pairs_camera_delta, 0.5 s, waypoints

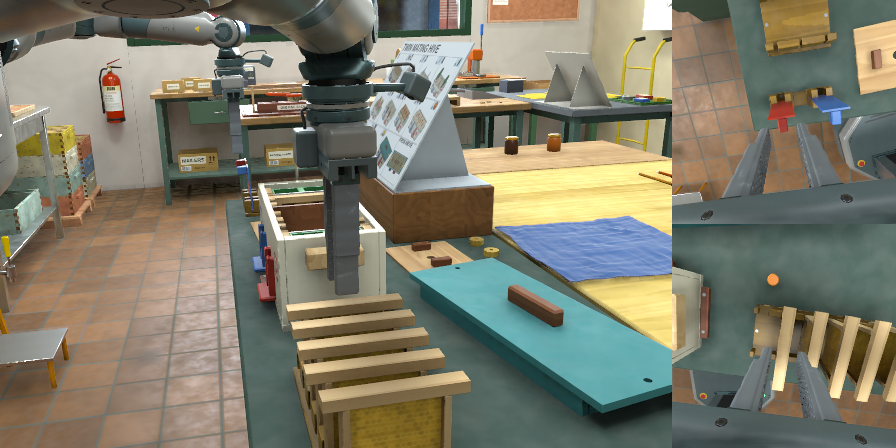R 7 55 676, 3 96 29, 19 28 -94, 32. L -233 -181 1484, 4 96 29, 19 28 -94, 36. Base. Camera 393, -3 -96 -29

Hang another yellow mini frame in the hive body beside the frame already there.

R: position x=+2 y=+27 z=+9 | L: position x=+0 y=+0 z=+0 | base forward=+0 left=+0 turn_left=+0.0
